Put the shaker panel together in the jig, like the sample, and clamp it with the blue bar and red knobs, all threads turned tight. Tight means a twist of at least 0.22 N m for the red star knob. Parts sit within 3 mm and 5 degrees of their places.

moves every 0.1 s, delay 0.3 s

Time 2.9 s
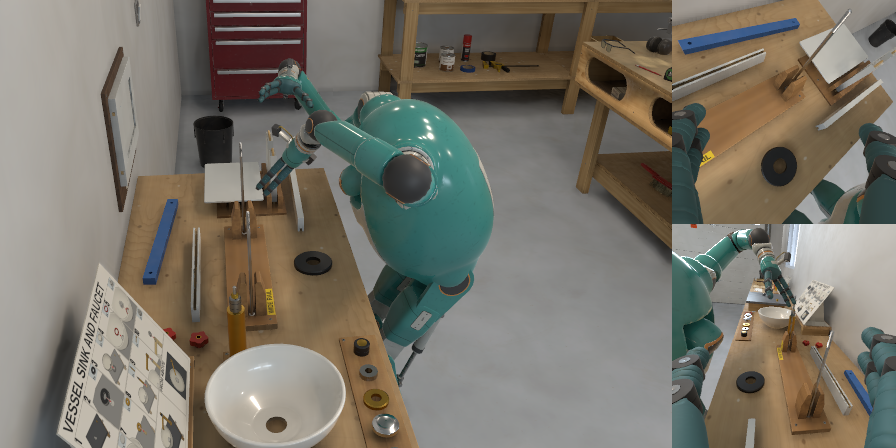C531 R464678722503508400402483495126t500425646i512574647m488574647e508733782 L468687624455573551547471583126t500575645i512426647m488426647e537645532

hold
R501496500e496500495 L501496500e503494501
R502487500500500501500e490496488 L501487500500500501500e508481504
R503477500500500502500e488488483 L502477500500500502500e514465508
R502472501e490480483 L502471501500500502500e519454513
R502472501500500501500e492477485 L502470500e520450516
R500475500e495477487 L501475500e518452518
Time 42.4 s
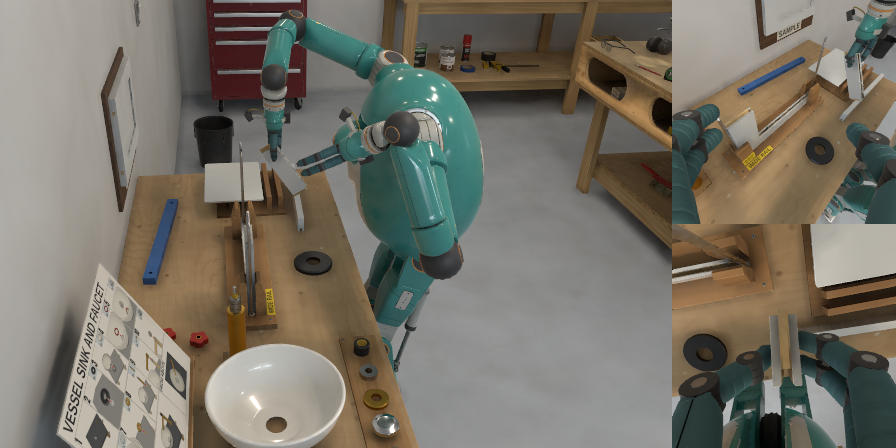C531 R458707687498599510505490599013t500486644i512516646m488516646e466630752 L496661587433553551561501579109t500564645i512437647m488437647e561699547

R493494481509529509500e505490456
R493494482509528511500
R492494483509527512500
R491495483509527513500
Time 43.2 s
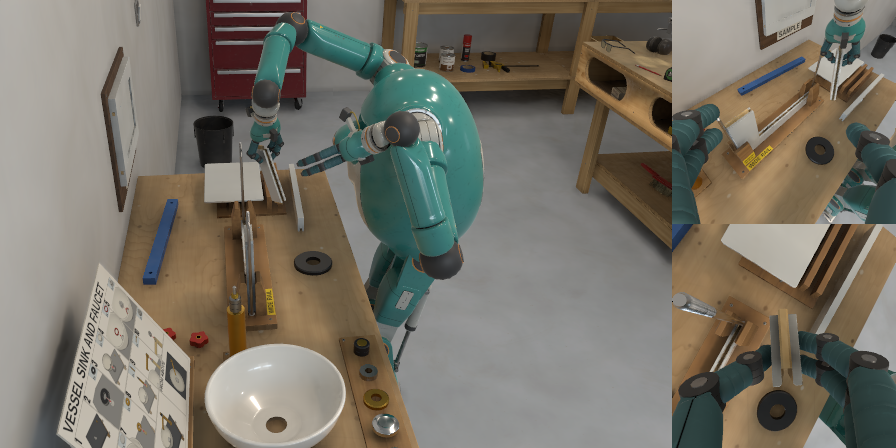C531 R452702672491590543581481556013t500486644i512516646m488516646e470626715 L496661587433553551561501579109t500564645i512437647m488437647e561699547

R476493482505516511500
R478494486503509507500
R483496491501504504500
R490498496
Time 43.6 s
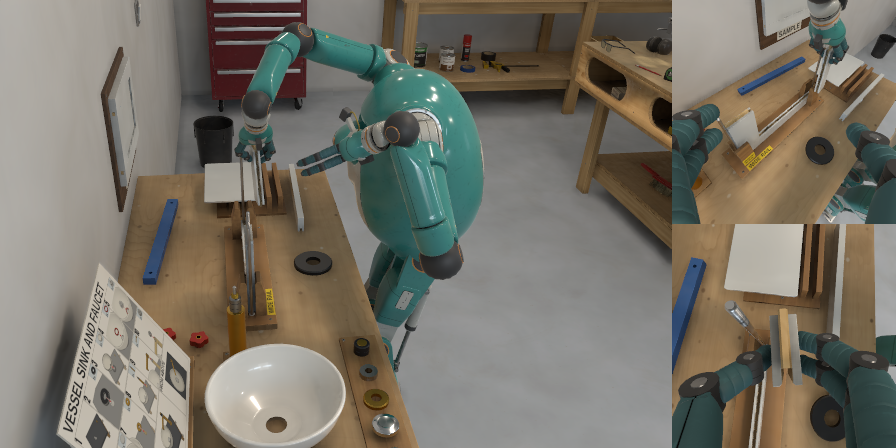C531 R444699665489583555597496524013t500486644i512516646m488516646e475631699 L496661587433553551561501579109t500564645i512437647m488437647e561699547

hold
hold
hold
R499502502500501499500
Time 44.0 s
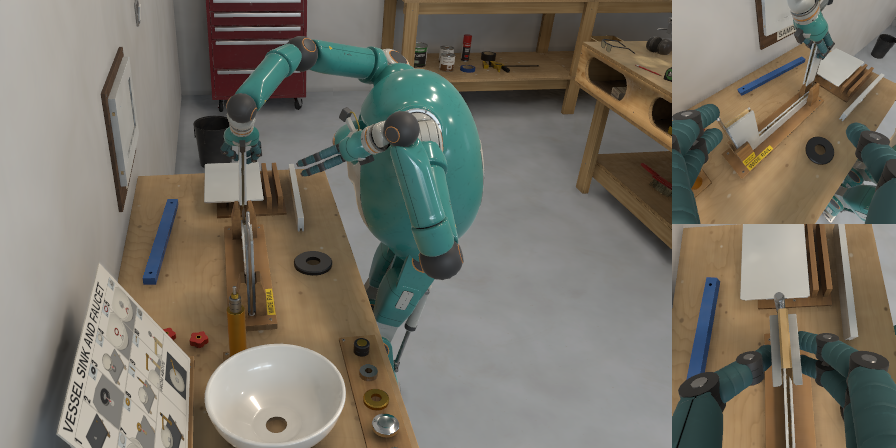C531 R438697662489581557598500518013t500486644i512516646m488516646e477635694 L496661587433553551561501579109t500564645i512437647m488437647e561699547

R499505503501502498500
R498513504501502498500
R499520503500501498500
R499526503500501499500
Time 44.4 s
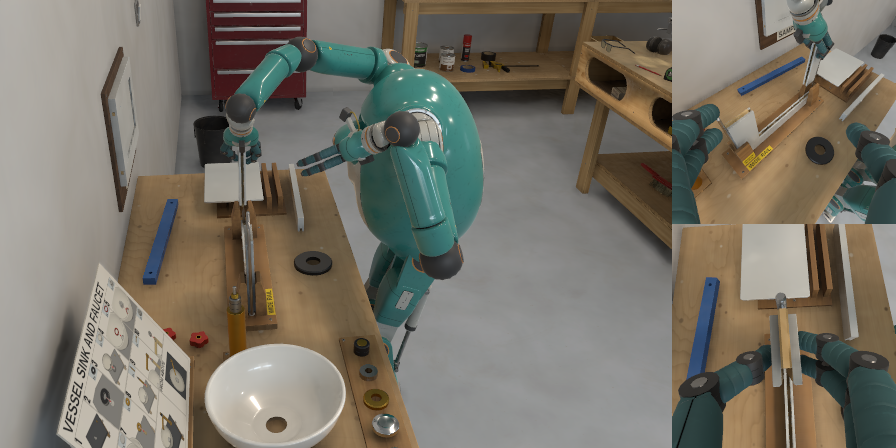C531 R438698663491581558599499517013t500486644i512516646m488516646e476636694 L496661587433553551561501579109t500564645i512437647m488437647e561699547

R499529502
R500528501
R500523500
R500516501
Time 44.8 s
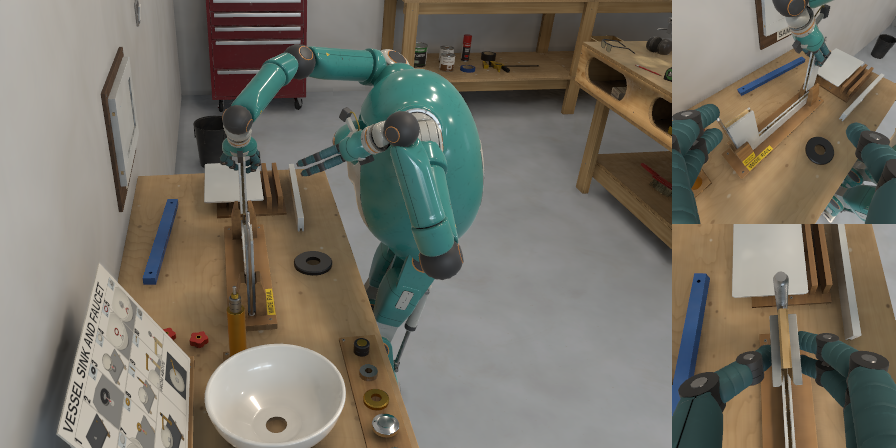C531 R438709664493581558599497516013t500486644i512516646m488516646e475642694 L496661587433553551561501579109t500564645i512437647m488437647e561699547

R500512501
R500508501
R500506501t500519492i500484494m500484494
Rt500506497i500494498m500494498
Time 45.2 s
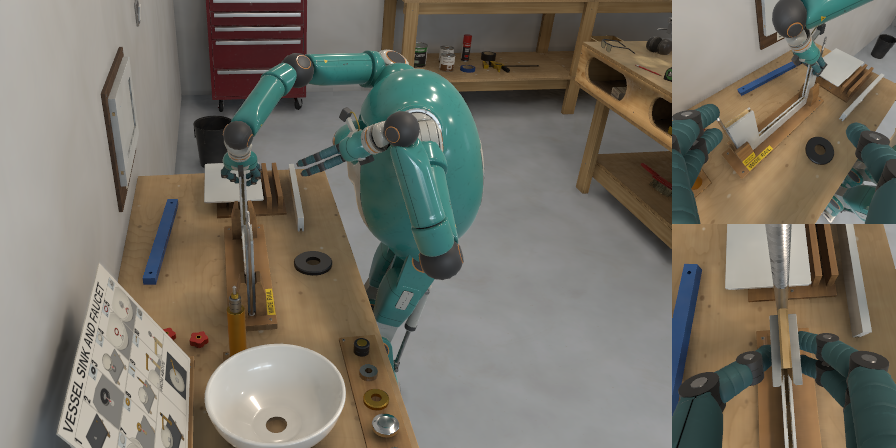C531 R438717664493581558599497516013t500486644i512516646m488516646e474647694 L496661587433553551561501579109t500564645i512437647m488437647e561699547

Rt500499500i500501500m500501500
R500502500t500498500i500502500m500502500
Rt500498500i500503500m500503500
Rt500497500i500503500m500503500
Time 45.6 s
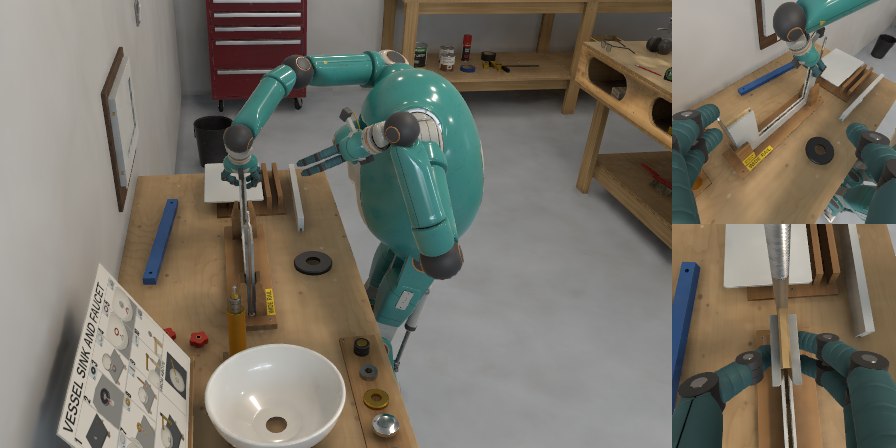C531 R438718665493581558599498516015t500484645i512516646m488516646e474647694 L496661587433553551561501579109t500564645i512437647m488437647e561699547

Rm500503500
Rt500497500i500502500m500502500
Rt500497500i500502500
hold
Rt500498500m500501500
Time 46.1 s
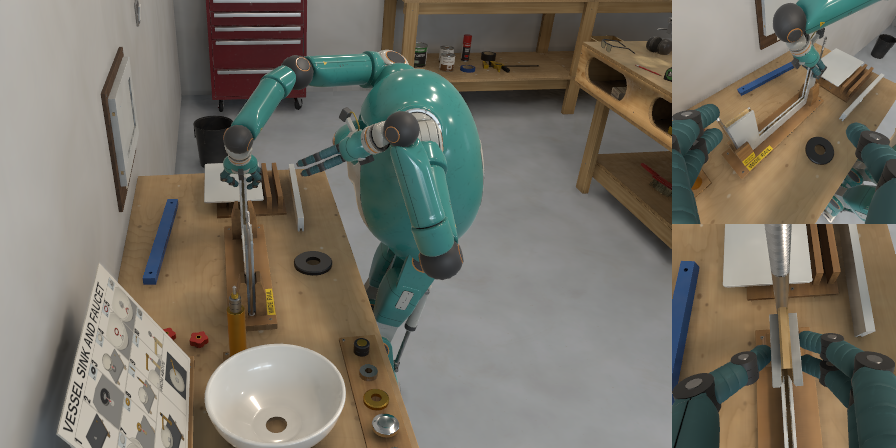C531 R438718665493581558599497516024t500480645i512520646m488521646e474648694 L496661587433553551561501579109t500564645i512437647m488437647e561699547

Rt500498501
Rt500499501
R500499500t500495500i500505500m500505500 L499500501t500495500i500504500m500504500
R500496500t500491500i500510500m500510500 L493501503t500487500i500512500m500512500
R500491500 L485502507
R500481498499500500500 L474504513t500492500i500511500m500511500
R500471499498499501500t500500501i500499500m500501500 L464506519t500496500i500512500m500512500
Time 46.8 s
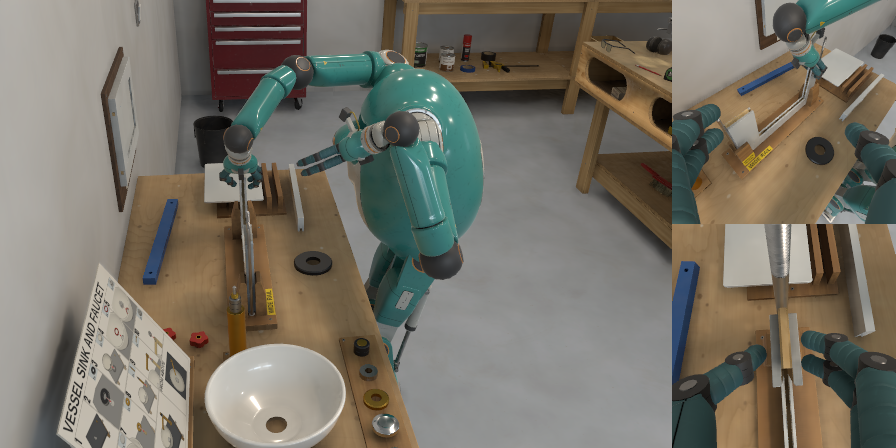C531 R438718665493581558599498516036t500473645i512526646m488526646e474647694 L495661588433553552561501579099t500558646i512442647m488442647e561699547

R498466507494496504500t500508498i500493499m500494499 L460507523t500496500i500512500m500512500
R497466516490494507500t500503500i500497500m500497500 L459508525t500494500i500512500m500512500
R497472527487492509500t500506499i500496500m500496500 L463508526t500492500i500512500m500512500
R498482534485491510500t500514496i500489498m500490498e497454564 L467508526t500491500i500512500m500512500
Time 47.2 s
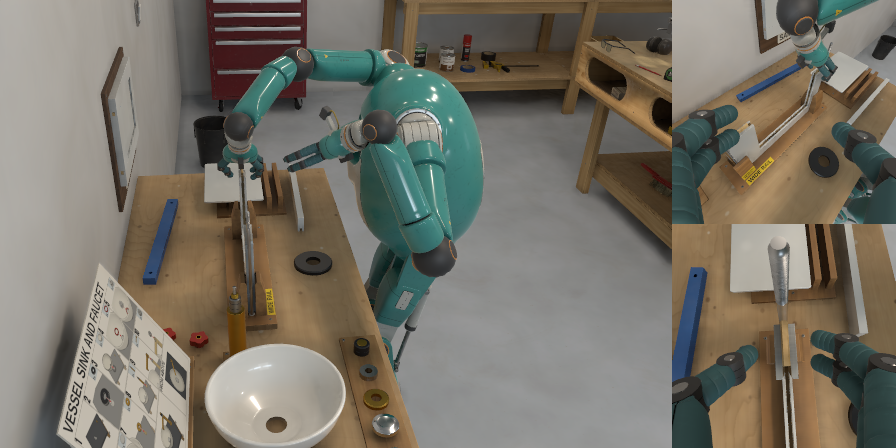C531 R437707665489583555598501518041t500471645i512528646m488530646e473637699 L481663595433554552561501579076t500550646i512457647m488457647e555695544

R499489539484491510500t500499501i500500501m500499501 L468508526t500491500i500512500m500512500
R500494543483490511500i500503501 L466509530t500489500i500505500m500505500
R500502547483489512500t500492502 L464510534t500488500i500506500m500506500
R502507549482489512500 L464509537t500488500
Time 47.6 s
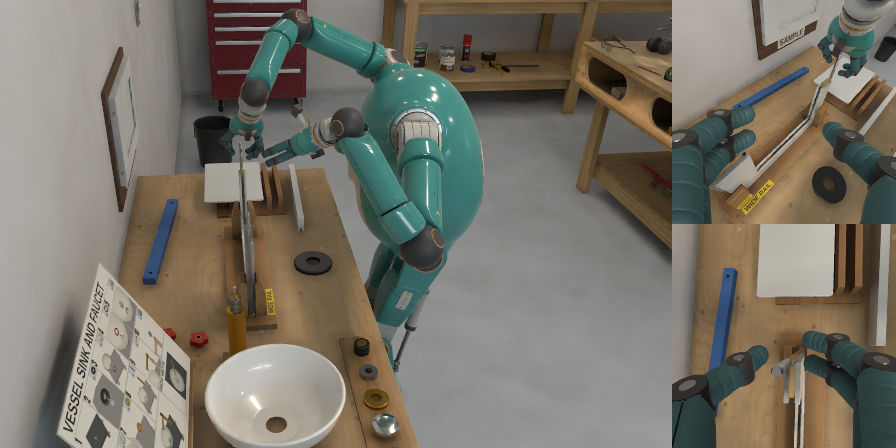C531 R436698678470589533594521528024t500481643i512521646m488522645e472618725 L466667606433554552562501579052t500540646i512471647m488471647e547687542

R504512549482489512500m500501500 L465509538t500496499i500506499m500506499
R506516547483489512500 L467510539500499500500t500498500i500502500m500502500
R506519545483489512500 L469510540t500495499i500504499m500504499
R506522543482489512500 L470509541500498499500t500486496i500509497m500509497
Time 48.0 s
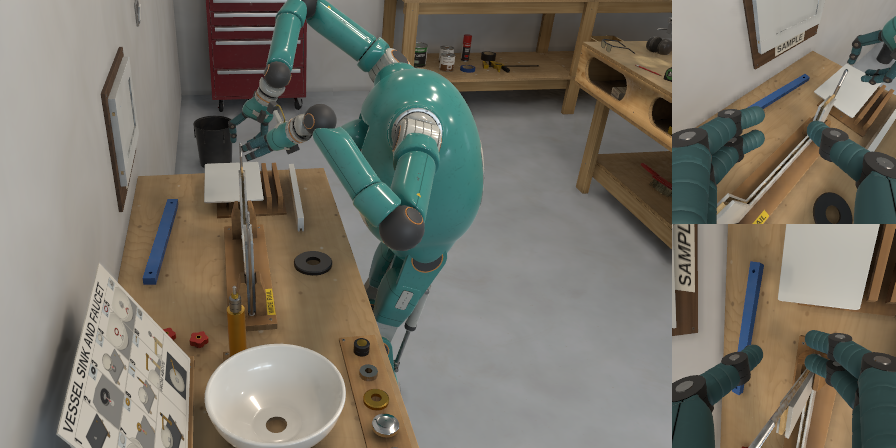C531 R436701698451587503582545534036t500473645i512526647m488526647e477614760 L451671622433554552562501579033t500527645i512477647m488477647e533675541

R506522539484490511500 L474508539499498499500t500498500i500499500m500499500
R505516528489492509500e532529548 L482506530499498499500
R504511517492495506500e523519528 L489505519
R503509512494496505500e519516521 L491504513500499500500
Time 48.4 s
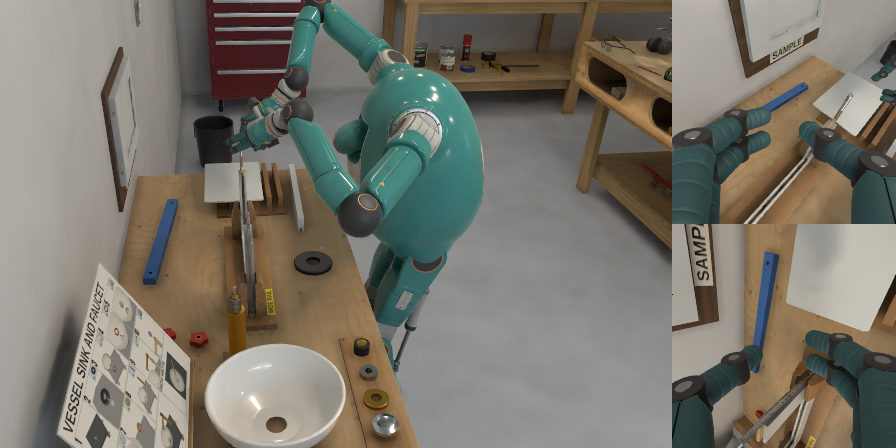C531 R439710715439575474568566531037t500473645i512526647m488526647e489629794 L439675639433555550560500580019t500519643i512483645m488483645e510675550

R502511513494496504500e519518519 L491504514500499499500
R502510513494496504500e522523522 L491502516499498499500
R503510512494497504500e523531522 L492503515
R502509510495497503500e523532520 L494504512
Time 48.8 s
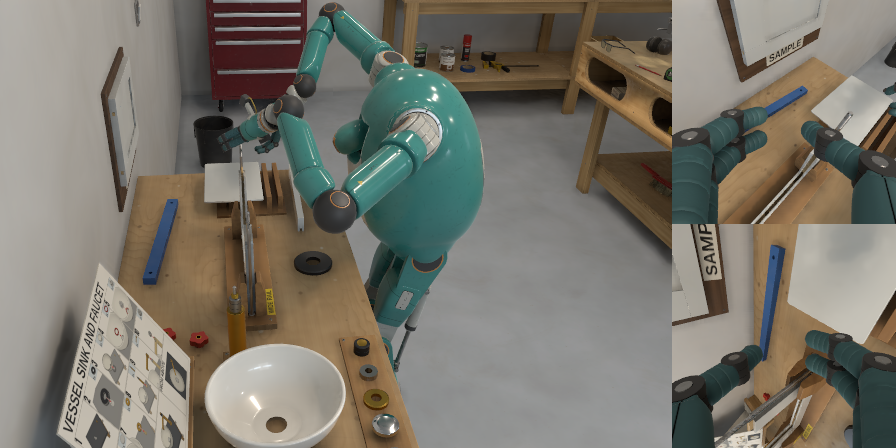C531 R440714721436566461560575528037t500473645i512526647m488526647e499637804 L434677646433556548558500581029t500524645i512478646m488478646e501677556

R502506509497498503500e521528515 L496502509500499500500
R502507509497498503500e520526512 L496503509
R502508509497498503500e520526511 L495503509500499499500
R502508508496498502500e520524510 L495502510
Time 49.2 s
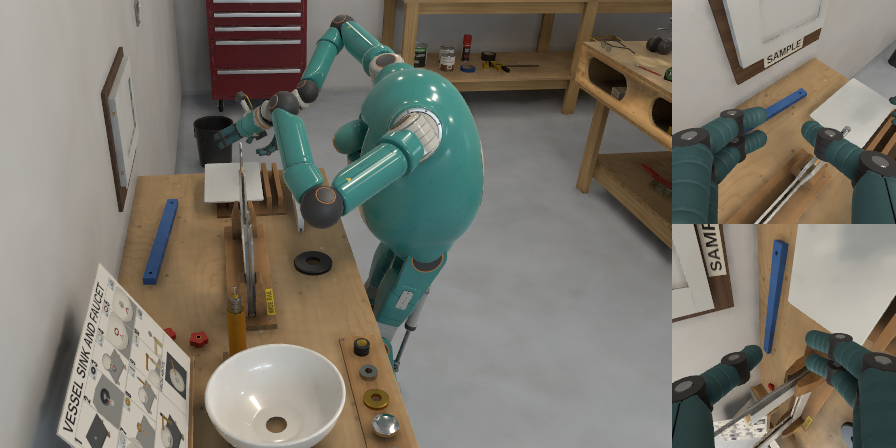C531 R441717725435560454555579525037t500473645i512526647m488526647e508649813 L431678652432557547557500582029t500524645i512478646m488478646e495678561

R502508508496498502500e520522509 L495503510499499499500
R502507508497498503500e520522508 L495502510
R503508508497498503500e519519507 L495503510
R503510510496498502500e521520506 L493504513500498500500
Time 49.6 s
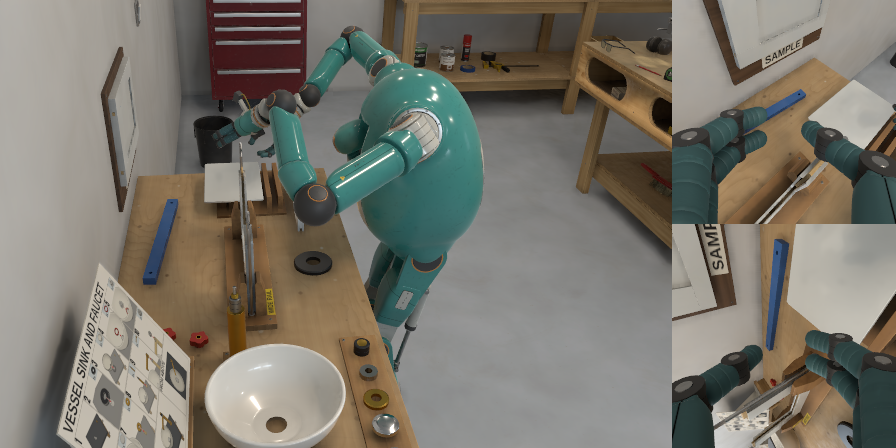C531 R442720728434555449552582523037t500473645i512526647m488526647e517659817 L429679656432558546556500583029t500524645i512478646m488478646e491679566

R504516515496498503500e526524506 L490505522499497499500
R506524521496498503500e530527505 L487509531499497498500
R508531525497499502500e530525504 L484513538499497498500
R508533525e526524501 L483513543499496498500
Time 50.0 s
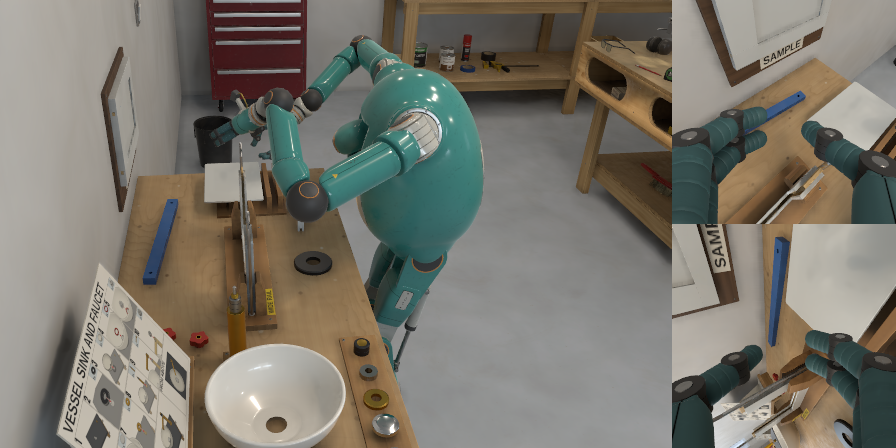C531 R444725732434550444548586520037t500473645i512526647m488526647e526668819 L426681662432559543554500584029t500524645i512478646m488478646e485679572

R507532520e519520500 L484517545498496497500
R504523514e512514499 L484517546498496498500
R502513508e506508499 L485519545499496498500
R501506503 L487522545499496498500
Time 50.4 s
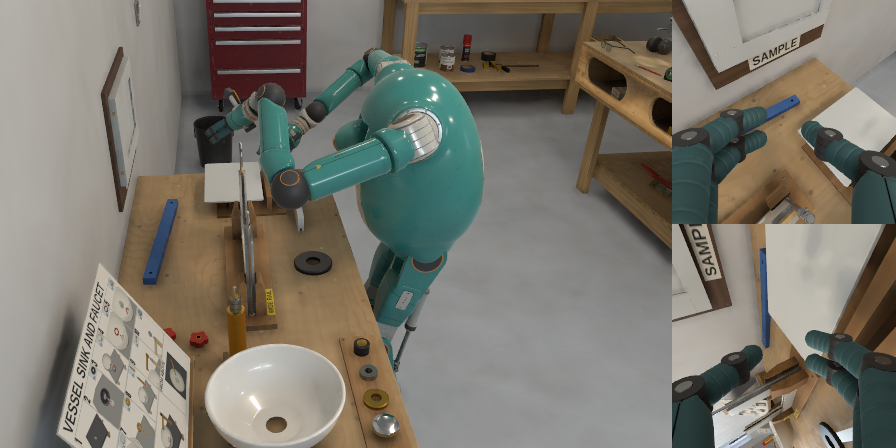C531 R447738742433547442546587518037t500473645i512526647m488526647e537678820 L419687680432562539549500587029t500524645i512478646m488478646e475681590

L488526543499496498500
L489526542499497498500
L490531539499498498500
L491535535
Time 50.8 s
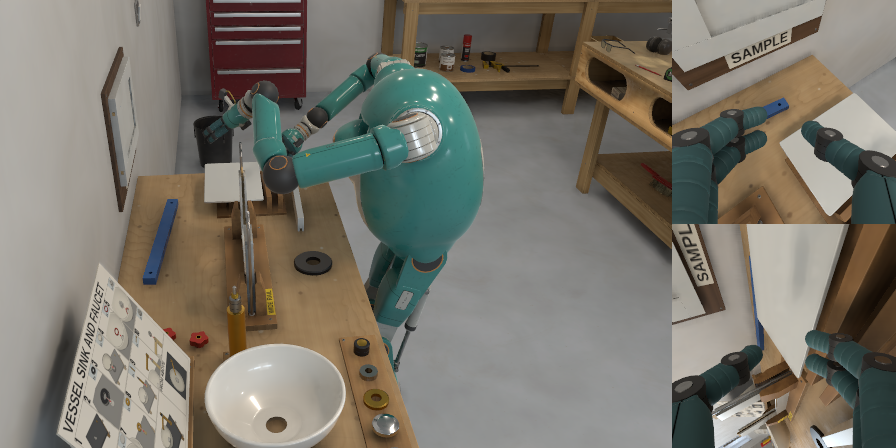C531 R447742744433547442546587518037t500473645i512526647m488526647e538680820 L413697699432565533544500590029t500524645i512478646m488478646e470682610

L492539531500499500500
L493542527
L494544521e505511520
L495545515e505510516
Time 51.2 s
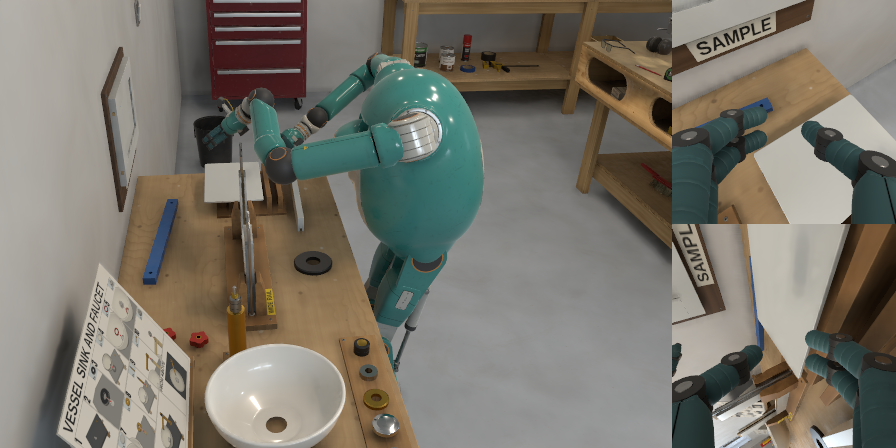C531 R447742744433547443546587518037t500473645i512526647m488526647e538680820 L409711714433567531542500591029t500524645i512478646m488478646e471686626

L496537510e505508512
L497526507e502502508
L498514503e500497503
L500506501
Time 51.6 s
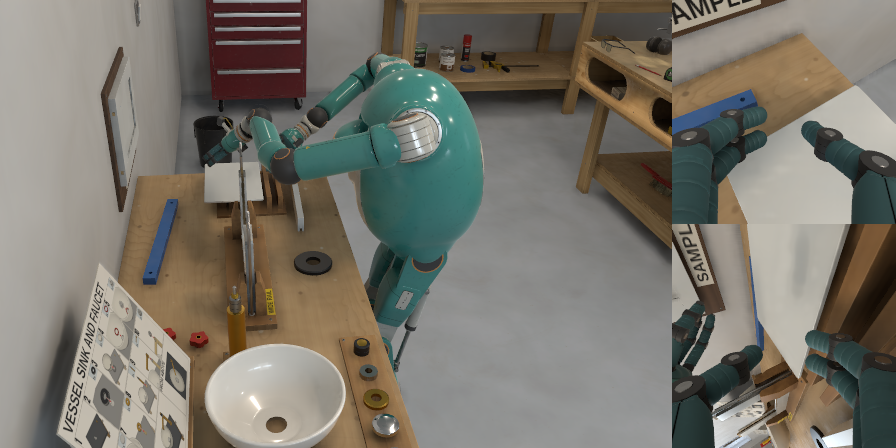C531 R447742744433547443546587518037t500473645i512526647m488526647e538680820 L407729722432567530541501591029t500524645i512478646m488478646e473690634

hold
hold
L500501500
L499506501
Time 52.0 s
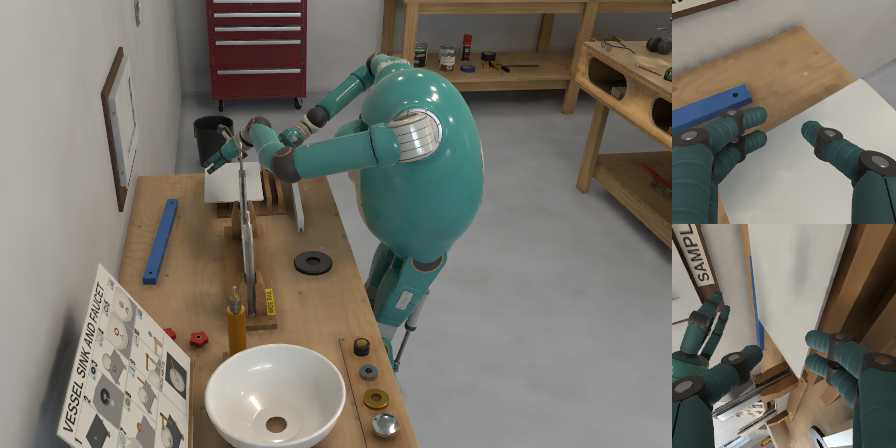C531 R447742744433547442546587518037t500473645i512526647m488526647e538680820 L406733722432567531542500591029t500524645i512478646m488478646e473690635

L497513501
L496520502
L495525502
L496525503e504505508
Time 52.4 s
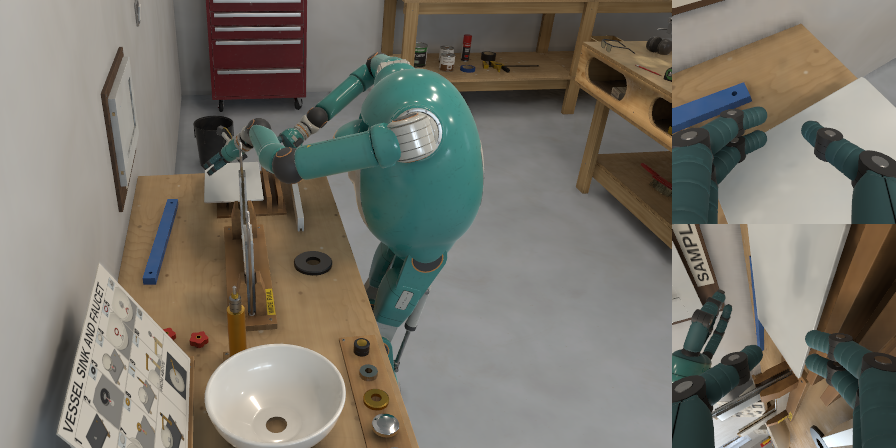C531 R447742744433547442546587518037t500473645i512526647m488526647e538680820 L406736723433567531542500591029t500524645i512478646m488478646e474691636

L497521501500501501500e501500506
L499514501
L499510500500500500500
L499509500
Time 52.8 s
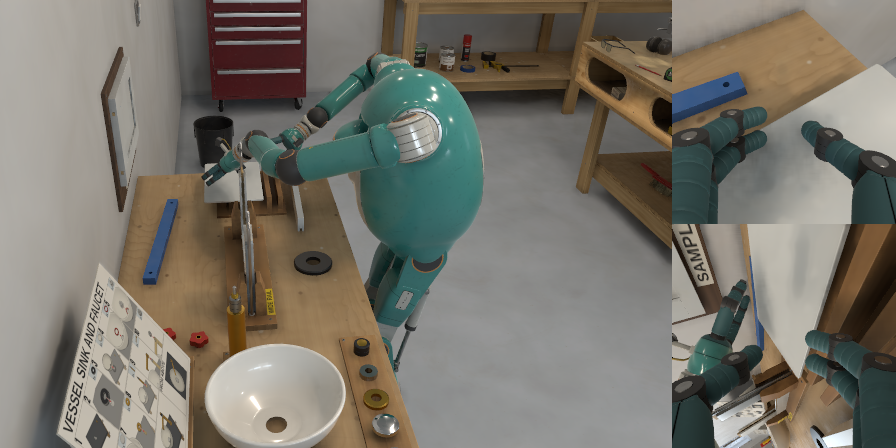C531 R447742744433547442546587518037t500473645i512526647m488526647e538680820 L404746724432567531542500591029t500524645i512478646m488478646e475693639

L499508499
L499507499
L499505499m500498501
L499503500
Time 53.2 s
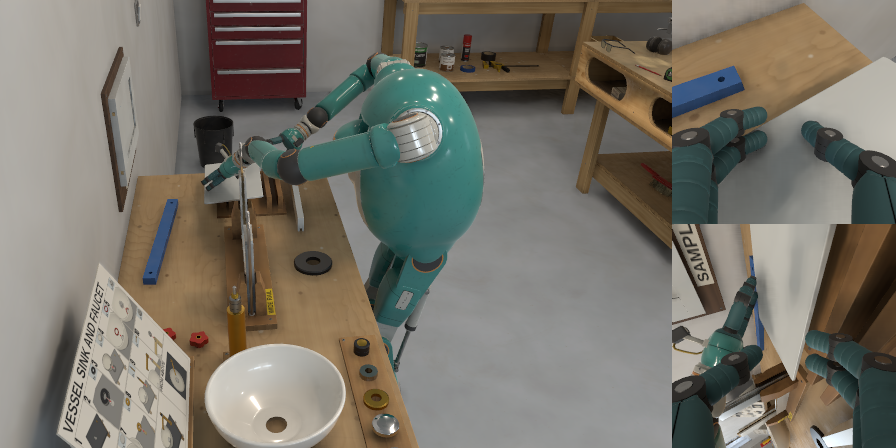C531 R447742744433547442546587518037t500473645i512526647m488526647e538680820 L404750724432567531542501591029t500524645i512478646m488478646e476694641

hold
hold
hold
R494502498t500502499i500497499m500497499
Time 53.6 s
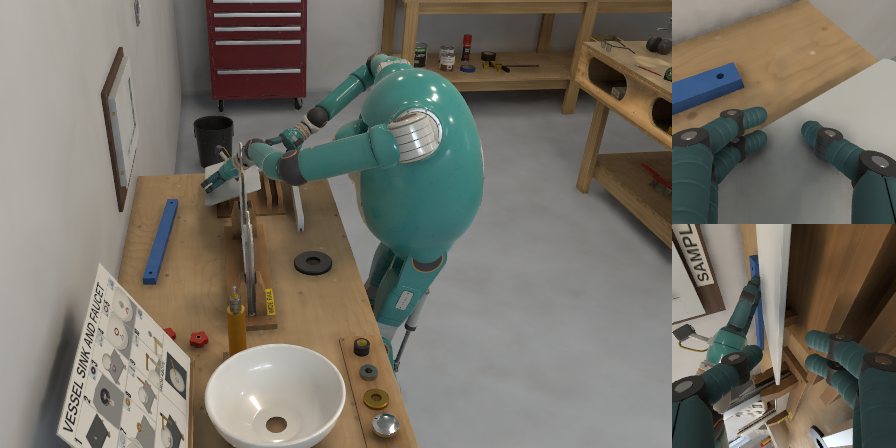C531 R447742744433547442546587518037t500473645i512526647m488526647e538680820 L403751724432567531542501591029t500524645i512478646m488478647e477695641

R486505496t500510498i500492498m500492498
R478507493500499500500t500504500i500495500m500495500
R475508490t500503501i500496501m500497501e477514493 Lm500498500
R480507492t500502501i500497501m500497501
